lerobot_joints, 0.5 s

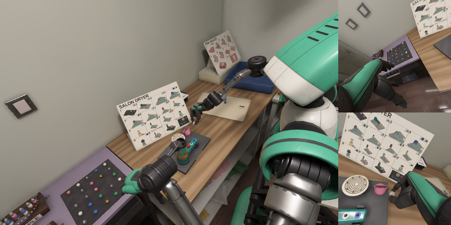R joints 102 48 -100 118 45 -76 112, 539 -111 113, 12 23 -97, 89 -46 0, 4, tips 15 33 124, 16 58 126, 6 45 63, -10 43 56, -22 42 51. L joints 22 61 29 118 67 -101 12, 445 429 277, 0 0 -100, -100 0 0, 96, tips 15 12 123, 21 -106 124, 4 -106 125, -13 -107 122, -28 -104 102. Torso joints 185. Base. Camera 164 602 799, 49 -64 -59, -84 -52 -15
{"right_j1.pos": 101.5, "right_j2.pos": 47.6, "right_j3.pos": -100.4, "right_j4.pos": 118.4, "right_j5.pos": 45.1, "right_j6.pos": -76.4, "right_j7.pos": 111.5, "right_grip.pos": 4, "right_thumb_x.pos": 15.3, "right_thumb_y.pos": 32.9, "right_thumb_z.pos": 124.3, "right_index_x.pos": 15.8, "right_index_y.pos": 57.7, "right_index_z.pos": 125.7, "right_middle_x.pos": 6.4, "right_middle_y.pos": 45.4, "right_middle_z.pos": 63.0, "right_ring_x.pos": -9.9, "right_ring_y.pos": 43.0, "right_ring_z.pos": 55.6, "right_little_x.pos": -21.9, "right_little_y.pos": 41.9, "right_little_z.pos": 51.0, "left_j1.pos": 21.8, "left_j2.pos": 61.3, "left_j3.pos": 29.3, "left_j4.pos": 117.9, "left_j5.pos": 67.1, "left_j6.pos": -101.3, "left_j7.pos": 11.9, "left_grip.pos": 100, "left_thumb_x.pos": 15.0, "left_thumb_y.pos": 12.0, "left_thumb_z.pos": 123.1, "left_index_x.pos": 21.1, "left_index_y.pos": -105.6, "left_index_z.pos": 124.2, "left_middle_x.pos": 4.0, "left_middle_y.pos": -106.2, "left_middle_z.pos": 125.3, "left_ring_x.pos": -12.6, "left_ring_y.pos": -106.9, "left_ring_z.pos": 121.5, "left_little_x.pos": -28.1, "left_little_y.pos": -104.4, "left_little_z.pos": 102.2, "t1.pos": 185.1, "forward.pos": 0.0, "left.pos": 0.0, "turn_left.pos": 0.0}

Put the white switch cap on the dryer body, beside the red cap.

{"right_j1.pos": 99.6, "right_j2.pos": 33.1, "right_j3.pos": -99.9, "right_j4.pos": 116.8, "right_j5.pos": 43.3, "right_j6.pos": -77.6, "right_j7.pos": 113.3, "right_grip.pos": 0, "right_thumb_x.pos": 16.2, "right_thumb_y.pos": 45.1, "right_thumb_z.pos": 120.5, "right_index_x.pos": 17.8, "right_index_y.pos": 45.5, "right_index_z.pos": 121.6, "right_middle_x.pos": 6.4, "right_middle_y.pos": 45.4, "right_middle_z.pos": 63.0, "right_ring_x.pos": -10.1, "right_ring_y.pos": 43.3, "right_ring_z.pos": 55.4, "right_little_x.pos": -21.5, "right_little_y.pos": 41.9, "right_little_z.pos": 50.9, "left_j1.pos": 21.8, "left_j2.pos": 61.3, "left_j3.pos": 29.3, "left_j4.pos": 118.0, "left_j5.pos": 67.0, "left_j6.pos": -101.3, "left_j7.pos": 12.0, "left_grip.pos": 100, "left_thumb_x.pos": 15.0, "left_thumb_y.pos": 12.0, "left_thumb_z.pos": 123.1, "left_index_x.pos": 21.1, "left_index_y.pos": -105.7, "left_index_z.pos": 124.2, "left_middle_x.pos": 4.0, "left_middle_y.pos": -106.2, "left_middle_z.pos": 125.3, "left_ring_x.pos": -12.6, "left_ring_y.pos": -106.9, "left_ring_z.pos": 121.5, "left_little_x.pos": -28.2, "left_little_y.pos": -104.4, "left_little_z.pos": 102.2, "t1.pos": 185.8, "forward.pos": 0.0, "left.pos": 0.1, "turn_left.pos": 0.0}
